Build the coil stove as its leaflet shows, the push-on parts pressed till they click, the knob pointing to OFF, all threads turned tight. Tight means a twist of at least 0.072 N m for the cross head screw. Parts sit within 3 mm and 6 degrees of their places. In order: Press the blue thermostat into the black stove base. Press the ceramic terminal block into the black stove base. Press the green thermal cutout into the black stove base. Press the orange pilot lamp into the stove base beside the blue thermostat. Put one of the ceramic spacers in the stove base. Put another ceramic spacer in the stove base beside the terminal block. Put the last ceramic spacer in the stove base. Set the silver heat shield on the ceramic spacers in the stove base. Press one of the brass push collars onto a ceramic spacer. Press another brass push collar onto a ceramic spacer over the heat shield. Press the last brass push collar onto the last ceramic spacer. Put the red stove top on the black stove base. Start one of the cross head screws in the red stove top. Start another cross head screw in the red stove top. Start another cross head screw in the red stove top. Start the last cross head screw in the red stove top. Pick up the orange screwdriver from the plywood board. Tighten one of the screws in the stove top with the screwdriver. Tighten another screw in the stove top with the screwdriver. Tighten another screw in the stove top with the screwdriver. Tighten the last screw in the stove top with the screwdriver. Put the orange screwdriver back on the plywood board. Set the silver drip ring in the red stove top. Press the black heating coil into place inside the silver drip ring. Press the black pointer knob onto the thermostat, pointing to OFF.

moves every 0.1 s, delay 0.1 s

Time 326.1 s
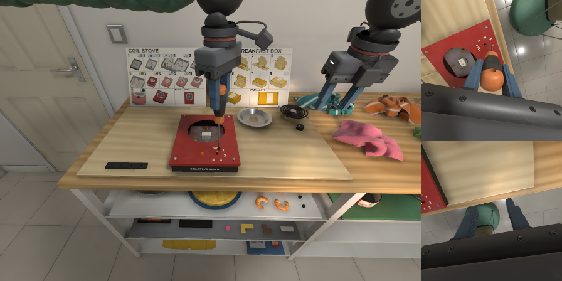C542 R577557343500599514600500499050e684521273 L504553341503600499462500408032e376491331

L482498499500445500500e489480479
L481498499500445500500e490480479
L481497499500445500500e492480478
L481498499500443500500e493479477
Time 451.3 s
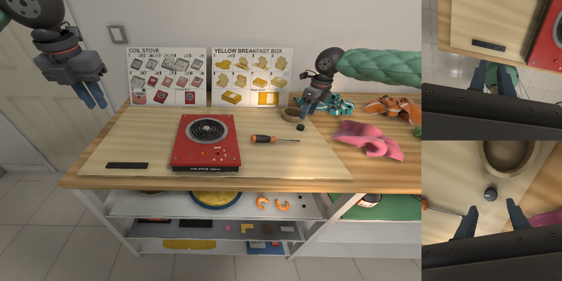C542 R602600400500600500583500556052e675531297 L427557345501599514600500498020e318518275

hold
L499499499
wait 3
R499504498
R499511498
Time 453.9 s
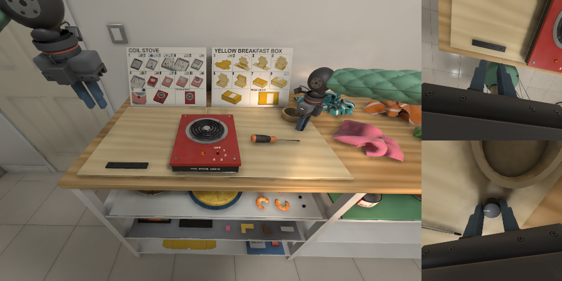C542 R602616400500600500583500556030e675536299 L427557345501599514600500498020e318518275

R500466499e498488500
R499456498e497484500
R495450496500501500500e496483501
R488453493500503500500e495485503
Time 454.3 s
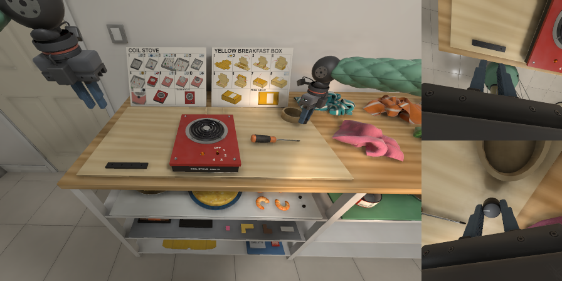C542 R601601400500600500583500556030e675530297 L427557345500599514600500498020e317518275

R473468484500514500500e492486507 L500499499
R457482475500526500500e490488511
R446492470500532500500e487487515
R444496468500531500500e484488519
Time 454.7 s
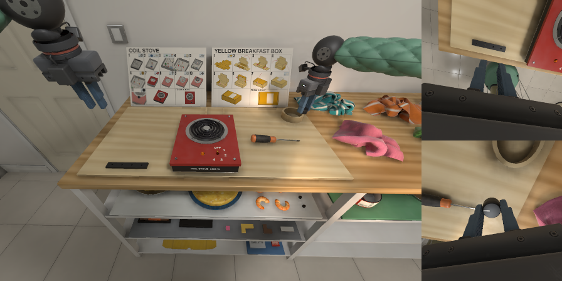C542 R588590393500600500594500533030e672524299 L427557345500599514600500498020e318518275

R444499467499531500500e482488521
R443499467499532501500e480487523
R442499467500532501500e477485525
R443499467500532500500e474484527
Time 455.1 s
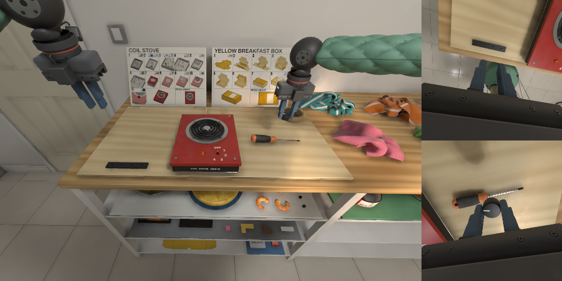C542 R565590379500600500599500488030e665518307 L427557345501599514600500498020e318518275

R443499467500532500500e471483528
R444499468500532501500e468482528
R443499467500532501500e463480529
R443499467500532501500e459479530
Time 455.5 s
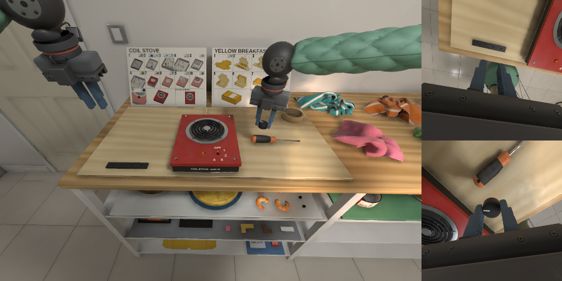C542 R541590366501600500584500445030e652509317 L427557345501599514600500498020e318518275

R443499467500532501500e455479530
R445498468500531501500e453479528
R451499470500529501500e454481525
R458500475500527501500e458484521
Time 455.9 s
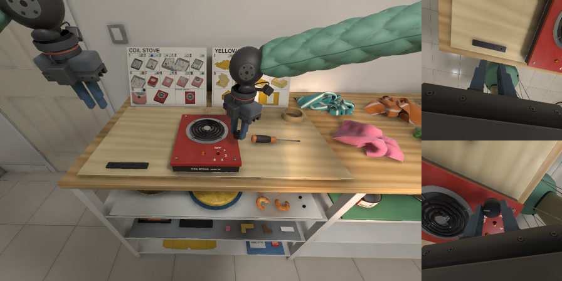C542 R517590353500600500552500414030e634498328 L427557345501599514600500498020e318518275

R472503482499518501500
R486506490499508500500
R495505495
hold
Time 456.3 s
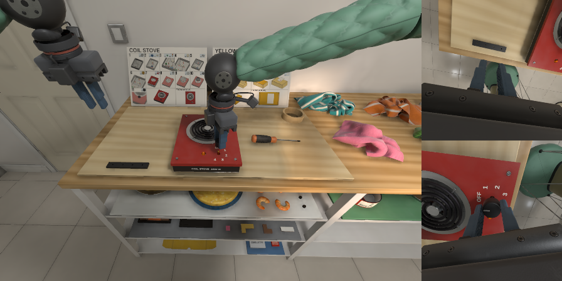C542 R507592347501600499532499405030e625496332 L427557345501599514600500498020e319518276

R501499499
hold
hold
hold
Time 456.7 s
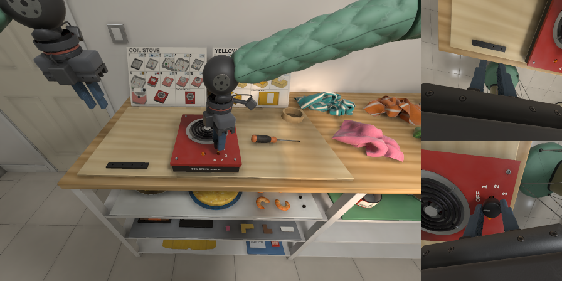C542 R507593346500600499532499405030e625496332 L427557345501599514600500498020e318518275

hold
hold
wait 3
R502499499
hold
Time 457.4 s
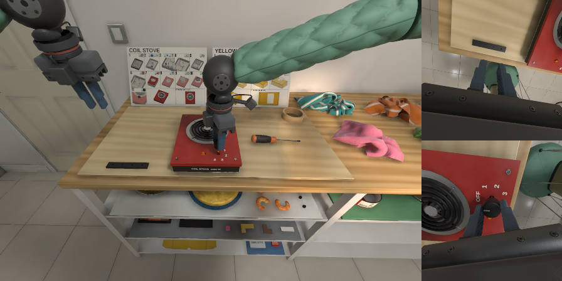C542 R507593346500600499532499405030e625496332 L427557345501599514600500498020e319518275

hold
hold
R500503498501500501500
R500508499501501501500
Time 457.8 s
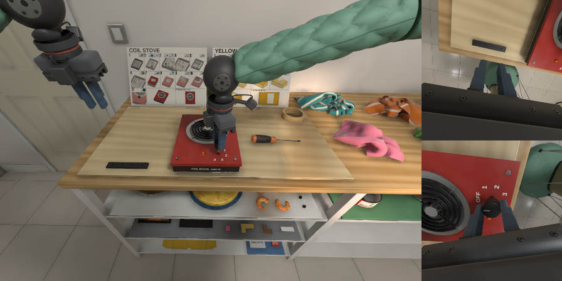C542 R507593346500600500532500405030e625496332 L427557345501599514600500498020e319518275

R501511499
R501510499
R501508499
R501506499
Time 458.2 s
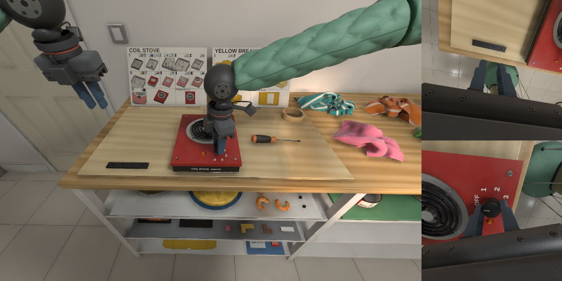C542 R507598346500600500531500405030e625499334 L427557345501599514600500498020e319518275

R501504499
hold
hold
hold
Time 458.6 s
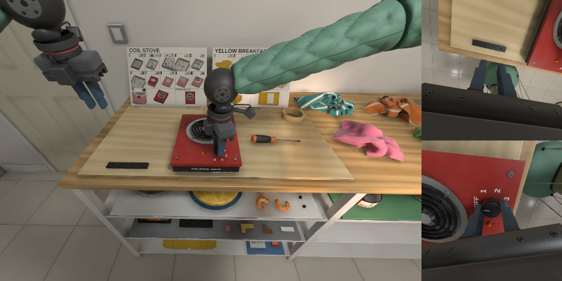C542 R507599346500600500531500405030e625499334 L427557345501599514600500498020e319518275

R501502499
R501505499
R501507498
R501507498
R501508499e495504505
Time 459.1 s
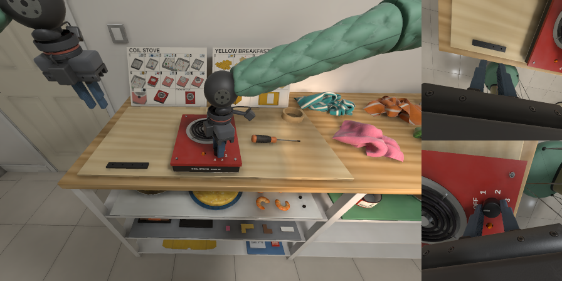C542 R507601346500600500531500405030e624500335 L427557345501599514600500498020e319518275

R501511499
hold
hold
hold
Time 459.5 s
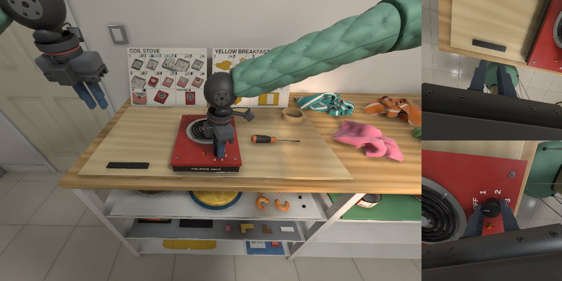C542 R507601347500600501531501405030e624500336 L427557346501599514600500498020e319518276

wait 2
R502507499
R502504499
R502500499
R502498499
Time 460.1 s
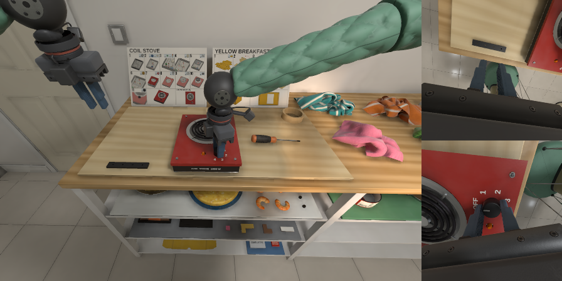C542 R507601347500600500531500405030e624500336 L427557346501599514600500498020e319518276

R501497499
hold
hold
hold
hold
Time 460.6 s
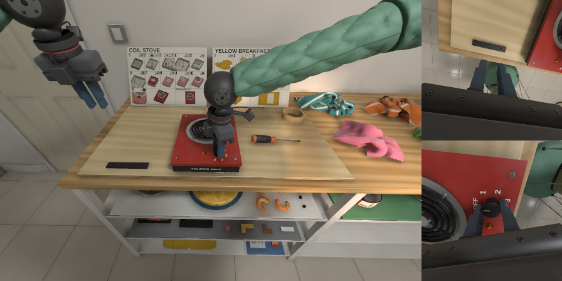C542 R507601346500600500531500405030e624500335 L427557345501599514600500498020e319518275

R502497499500500500510
R502497499500500500508
hold
hold
hold
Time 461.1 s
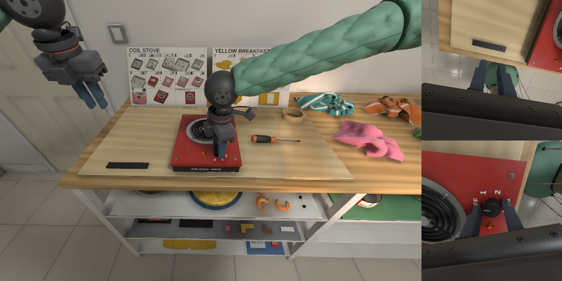C542 R507601346500600500531500405038e624500335 L427557345501599514600500498020e319518275

hold
hold
R501490498
R505481498500498500510
R519474498501491499500
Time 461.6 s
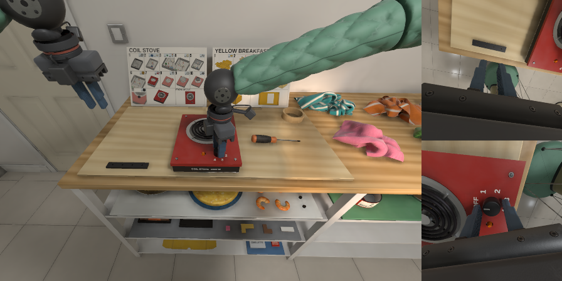C542 R508597346500600500532500405038e626498333 L427557345501599514600500498020e319518275

R535471497501483498523e532497477
R549469496501477498500e546500467
R555469496501474497514
R558469496502472497500
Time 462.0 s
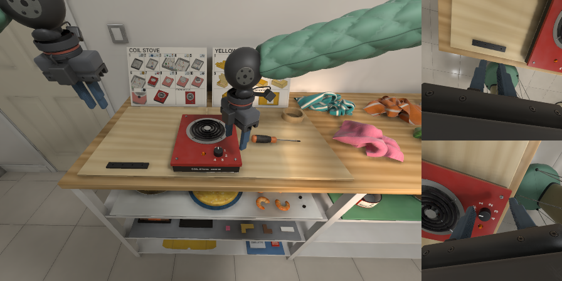C542 R525585345502600502559500419075e644498320 L427557345501599514600500498020e319518275

R559468496502471497513e552514455
R559469496502471497500e550516452
R558468496503471498500e548519450
R559468497503470498500e547524448
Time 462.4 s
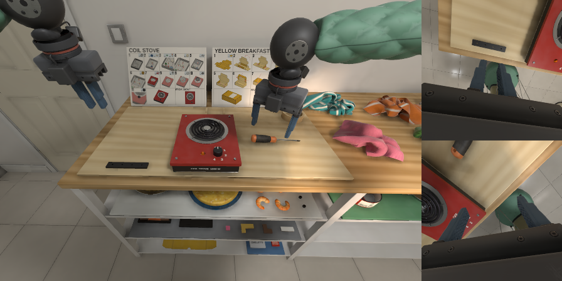C542 R549572344503600507587501451088e666504298 L427557345501599514600499498020e318518275

R558469496503471498500e541528450
R555472497503473498500e535528452
R547475497503477499503e526525460
R536480498502482499500e519520470
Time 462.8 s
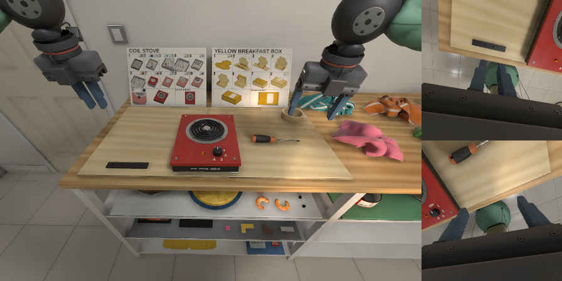C542 R571561343501599513599501487088e681516277 L427557346501599514600500498020e318519276

R523486498501488499500e511513483
R511493499500494499500e504505494
hold
hold
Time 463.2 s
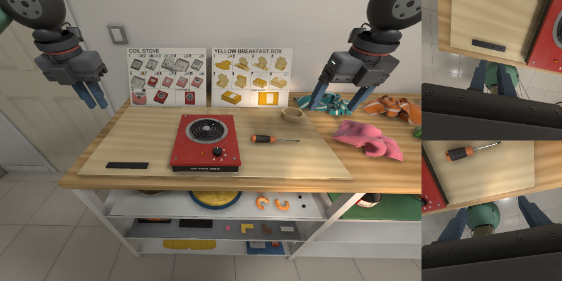C542 R578557343500599513600501499091e685519271 L427557346501599514600500498020e318518276

hold
hold
hold
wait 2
R498499500
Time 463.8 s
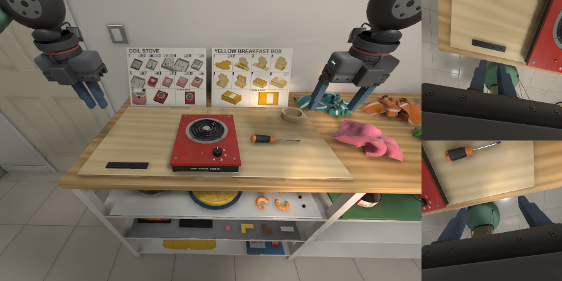C542 R578557343500599513600500499091e685519271 L427557346501599514600500498020e318518276

hold
hold
hold
L500499499500500500540
L500499499500500500540
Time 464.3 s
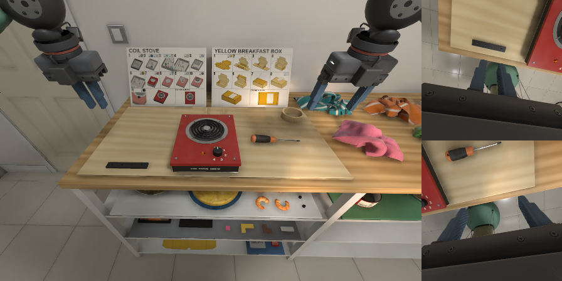C542 R577557343500599513600500499091e684519272 L427557346501599514600500498020e318518276

L500499499500500500540
L500498499500500500540
L500498498500500500536
L500499498
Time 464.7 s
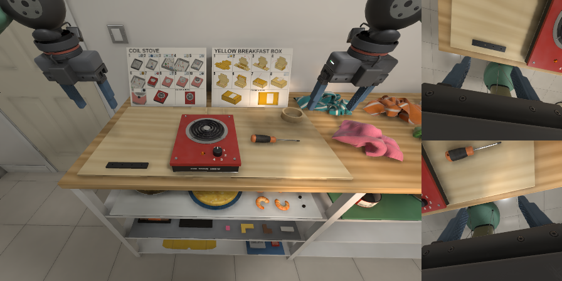C542 R577557343500599513600500499091e684519272 L427557346501599514600500498090e318518276

hold
L500499499
hold
hold
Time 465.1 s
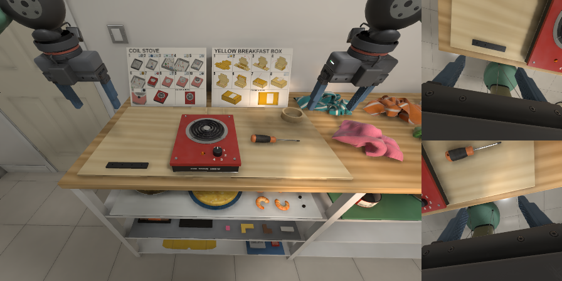C542 R577557343500599513600500499091e684519272 L427557346501599514600500498090e318519276

hold
hold
hold
hold
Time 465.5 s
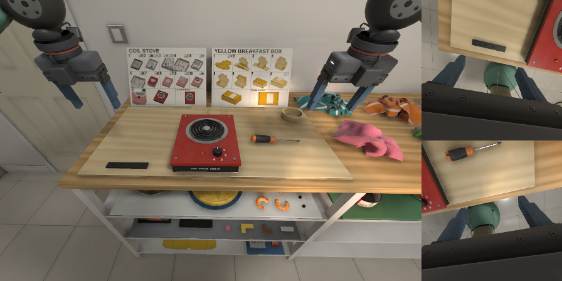C542 R577557343500599513600500499091e684519272 L427557346501599514600500498090e318519276

done
